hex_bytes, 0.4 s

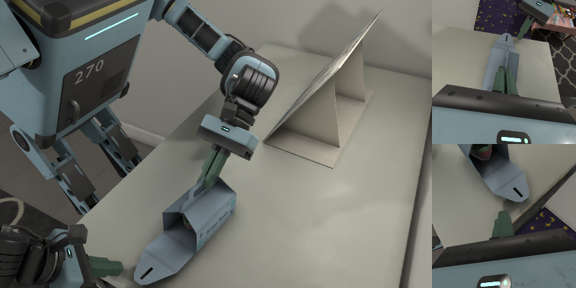R -187 604 368, 61 71 35, 48 1 -87, 0. L -22 514 503, -45 65 -61, -81 0 59, 2. Base. Camera 1443, 0 64 77, 100 0 0

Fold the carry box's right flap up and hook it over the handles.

83988783D800800800FFF7EB8007A68108B380AFF9800800800
